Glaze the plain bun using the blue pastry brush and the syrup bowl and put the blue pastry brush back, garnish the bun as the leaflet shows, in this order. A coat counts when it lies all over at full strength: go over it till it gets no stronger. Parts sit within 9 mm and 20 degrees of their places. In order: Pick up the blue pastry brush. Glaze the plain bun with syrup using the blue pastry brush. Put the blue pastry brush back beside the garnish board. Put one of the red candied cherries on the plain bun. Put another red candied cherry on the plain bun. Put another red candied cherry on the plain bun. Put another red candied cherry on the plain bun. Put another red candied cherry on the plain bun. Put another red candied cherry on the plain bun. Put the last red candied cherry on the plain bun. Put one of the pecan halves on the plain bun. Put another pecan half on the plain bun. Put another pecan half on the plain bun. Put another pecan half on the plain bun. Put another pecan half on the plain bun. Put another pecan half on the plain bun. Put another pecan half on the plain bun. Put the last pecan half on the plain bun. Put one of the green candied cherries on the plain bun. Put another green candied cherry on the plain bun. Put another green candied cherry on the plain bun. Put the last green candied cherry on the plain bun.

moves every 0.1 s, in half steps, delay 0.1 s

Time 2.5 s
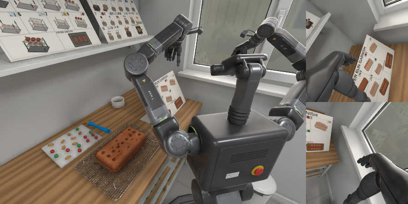C531 R623566467500600500481500598096t515488623i521606624m504606625r487607622l472604602e683563411 L530563465500600500520500402096t515512623i521394624m504394625r487393622l472396602e481550393

hold
hold
hold
hold
hold
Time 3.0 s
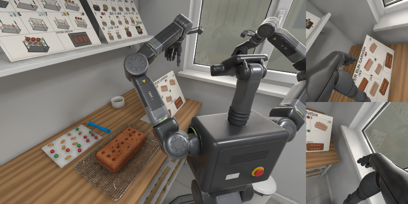C531 R622566467500600500481500598096t515488623i521606624m504606625r487607622l472604602e683563411 L530563465500600500520500402096t515512623i521394624m504394625r487393622l472396602e481550394

hold
hold
L496498496
R496508500e495528526 L498508500e497534528
R498526502e488564555 L498526502e497580562
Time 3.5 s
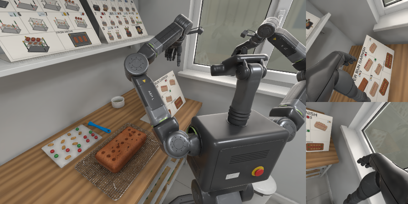C531 R622566467500600500481500598096t515488623i521606624m504606625r487607622l472604602e683563411 L530563465500600500520500402096t515512623i521394624m504394625r487393622l472396602e481550394

R497542506498500500500e482588568 L497544506498500500500e501608577
R500540504e478586564 L497542506e512606574
R498528498e478568554 L498530498e516582556
R499510490e484538530 L499510490e509540527
L500494486502500500500
